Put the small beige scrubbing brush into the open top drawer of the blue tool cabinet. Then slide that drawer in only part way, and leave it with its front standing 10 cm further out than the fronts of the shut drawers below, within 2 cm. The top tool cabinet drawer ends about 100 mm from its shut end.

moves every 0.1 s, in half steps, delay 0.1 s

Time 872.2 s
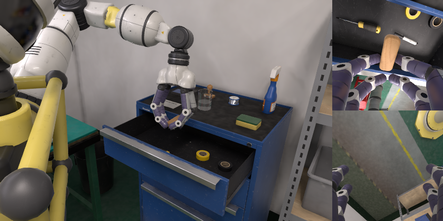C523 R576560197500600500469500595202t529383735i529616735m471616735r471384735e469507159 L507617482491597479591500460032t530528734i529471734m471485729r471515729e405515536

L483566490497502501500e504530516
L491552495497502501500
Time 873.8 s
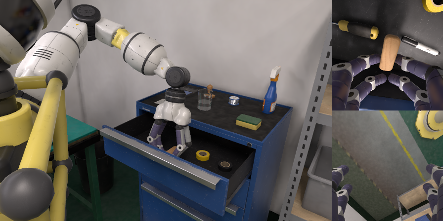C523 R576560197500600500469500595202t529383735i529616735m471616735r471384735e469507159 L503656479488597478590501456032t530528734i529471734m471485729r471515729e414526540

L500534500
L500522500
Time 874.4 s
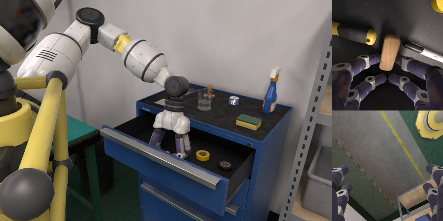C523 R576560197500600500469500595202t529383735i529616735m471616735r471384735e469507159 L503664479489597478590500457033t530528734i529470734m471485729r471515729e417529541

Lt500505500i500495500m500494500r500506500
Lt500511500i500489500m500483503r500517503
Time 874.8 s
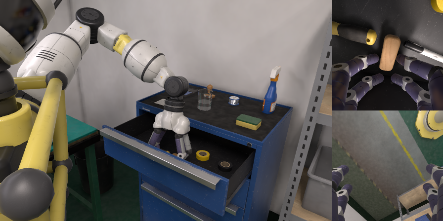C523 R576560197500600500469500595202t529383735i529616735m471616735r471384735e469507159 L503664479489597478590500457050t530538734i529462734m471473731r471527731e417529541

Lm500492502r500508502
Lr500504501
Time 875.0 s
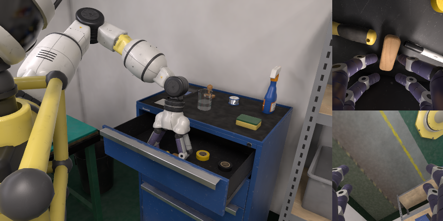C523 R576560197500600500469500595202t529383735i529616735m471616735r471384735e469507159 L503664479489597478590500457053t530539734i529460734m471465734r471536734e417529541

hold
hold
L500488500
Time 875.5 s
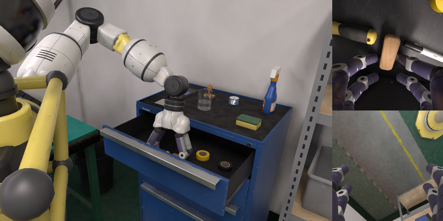C523 R576560197500600500469500595202t529383735i529616735m471616735r471384735e469507159 L503662479489597478590500457053t530539734i529461734m471462734r471538734e417529541

L500430500
L500406500e468476495
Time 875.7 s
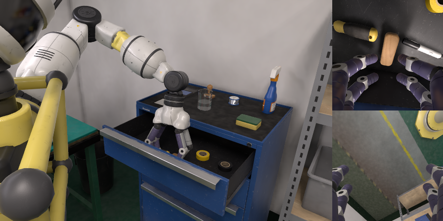C523 R576560197500600500469500595202t529383735i529616735m471616735r471384735e469507159 L503657479490597478590500457053t530539734i529461734m471462734r471538734e414527541

L500398500e469474493
L500400493502504501500e478468487
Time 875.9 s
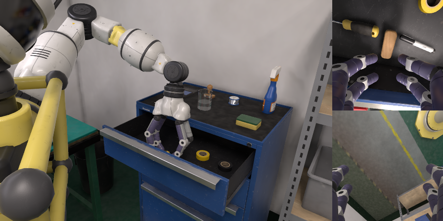C523 R576560197500600500469500595202t529383735i529616735m471616735r471384735e469507159 L503646479491597478590499457053t530539734i529461734m471461734r471538734e410525541

L498410485504506500500e488462481
L493428468507506500500
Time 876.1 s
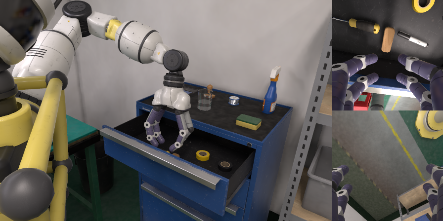C523 R576560197500600500469500595202t529383735i529616735m471616735r471384735e469507159 L503636478491597479590499456053t530539734i529461734m471461734r471538734e407522540

L491444453507506500500
L487466432507508500500
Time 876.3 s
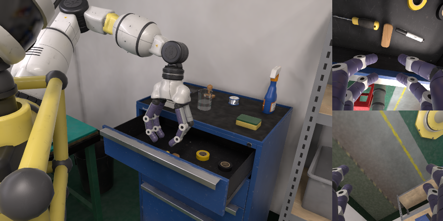C523 R576560197500600500469500595202t529383735i529616735m471616735r471384735e469507159 L503628474492598482589499454053t530539734i529461734m471461734r471538734e405518537

L485480416507510497500m500499500r500502500
L479492402508510495500
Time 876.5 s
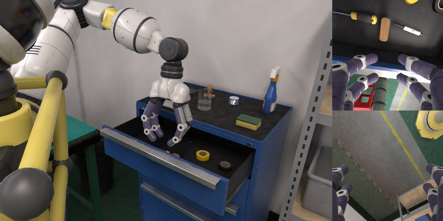C523 R576560197500600500469500595202t529383735i529616735m471616735r471384735e469507159 L501625466493599486587500451053t530539734i529461734m471461734r471538734e407512534

L478498396509510493500e538450453
L478502396508510495500e548468463
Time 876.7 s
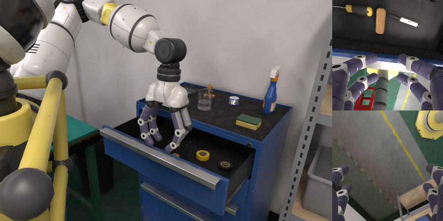C523 R576560197500600500469500595202t529383735i529616735m471616735r471384735e469507159 L499625456494599490585500448053t530539734i529461734m471461734r471540734e410506529

L481504400506510494500t500501500i500499500m500499500r500501500e556502484
L482516413503508495500e563528503
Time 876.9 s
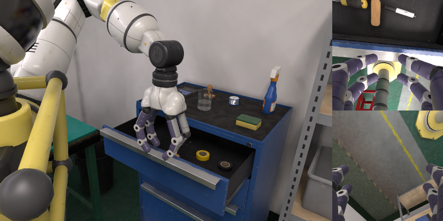C523 R576560197500600500469500595202t529383735i529616735m471616735r471384735e469506159 L497625445496600496583501445053t530539734i529461734m471460734r471540734e416501523

L484532425500508496500e568542510
L488550442499508497500e568546510
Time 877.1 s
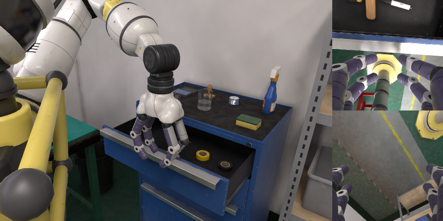C523 R576560197500600500469500595202t529383735i529616735m471616735r471384735e469507159 L495627436498600499582501443054t530540734i529460734m471460734r471541734e423501521

L491564457499506497500e567552512
L495572474e556560519
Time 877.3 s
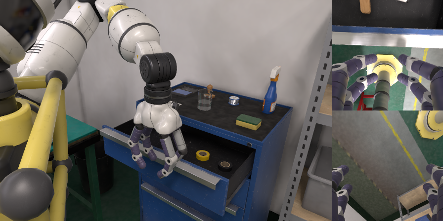C523 R576560197500600500469500595202t529383735i529616735m471616735r471384735e469506159 L494632431499600502580502440055t530540734i529460734m471460734r471541734e432504521

L497574486496502500500e545554518
L499558497e525536513
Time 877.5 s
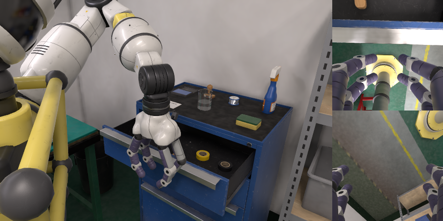C523 R576560197500600500469500595202t529383735i529616735m471616735r471384735e469506159 L494640428499600502580501440055t530540734i529460734m471460734r471541734e439509521

L500536500e510520511
L498516499e499510509
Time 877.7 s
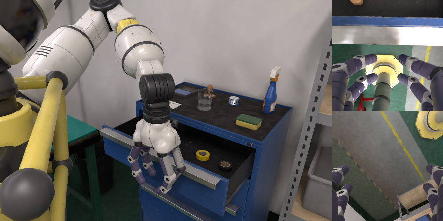C523 R577560197500600500469500595202t529383735i529616735m471616735r471384735e469507159 L494646428499600501579501439055t530540734i529460734m471460734r471541734e443513522

Le496506507
hold
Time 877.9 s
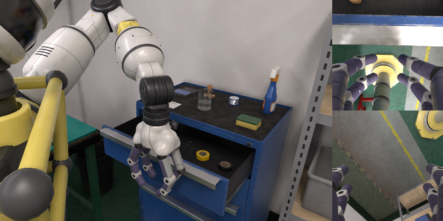C523 R576560197500600500469500595202t529383735i529616735m471616735r471384735e469507159 L494647428499600500579501439055t530540734i529460734m471460734r471541734e444514522

hold
L506500506
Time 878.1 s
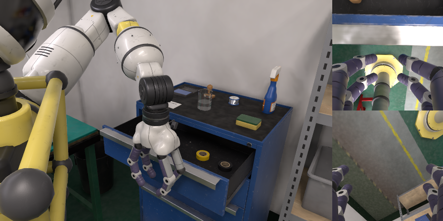C523 R576560197500600500469500595202t529383735i529616735m471616735r471384735e469507159 L494647428500600500579500439055t530540734i529460734m471460734r471541734e443514523

L511500513
L517500522
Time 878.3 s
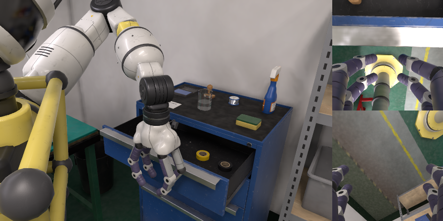C523 R576560197500600500469500595202t529383735i529616735m471616735r471384735e469507159 L495647429500600500579500439055t530540734i529460734m471460734r471541734e443515523

L522500529
L530500536
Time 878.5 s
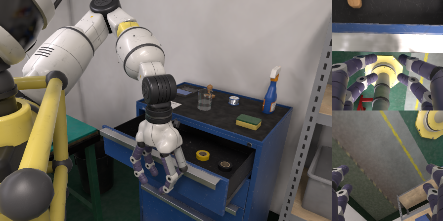C523 R576560197500600500469500595202t529383735i529616735m471616735r471384735e469507159 L496647431499600500579500439055t530540734i529460734m471460734r471541734e442515524

L534500544501500498500
L541502552e485520521
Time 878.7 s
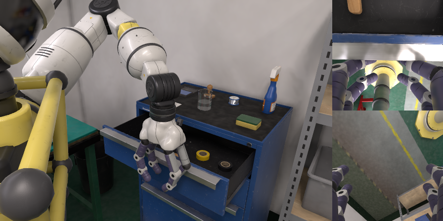C523 R576560197500600500469500595202t529383735i529616735m471616735r471384735e469507159 L499647435499600499579500439055t529540734i529460734m471460734r471541734e440517526

L548502561e483526525
L550500565i500499500e485524521
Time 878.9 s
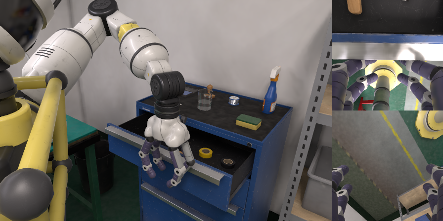C523 R576560197500600500469500595202t529383735i529616735m471616735r471384735e469507159 L504647441500600500579500439055t529540734i529460734m471460734r471541734e438519528

L551500563e487520518
L548500561e489516514
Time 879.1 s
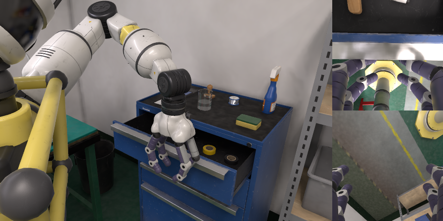C523 R576560197500600500469500595202t529383735i529616735m471616735r471384735e469507159 L509647447500600499579500439055t529540734i529460734m471460734r471541734e436522531

L548500561e491516511
L541502552t500501501i500499501
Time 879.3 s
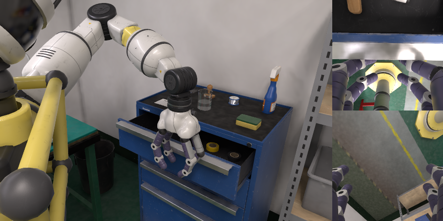C523 R576560197500600500469500595202t529383735i529616735m471616735r471384735e469507159 L514647454499600499579500439055t529540734i529459734m471460734r471541734e435524533

L534502544
L524500530
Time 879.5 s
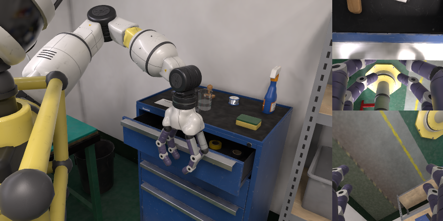C523 R576560197500600500469500595202t529383735i529616735m471616735r471384735e469507159 L518647459499600499579500439057t529541735i529459735m471460734r471541734e434526534

L515500518i500501500
L507500509
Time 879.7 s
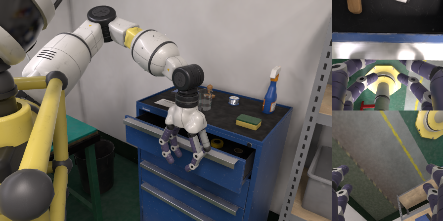C523 R576560197500600500469500595202t529383735i529616735m471616735r471384735e469507159 L520647462500600499579500439057t529541735i529458735m471460734r471541734e434526534

hold
Lt500499499
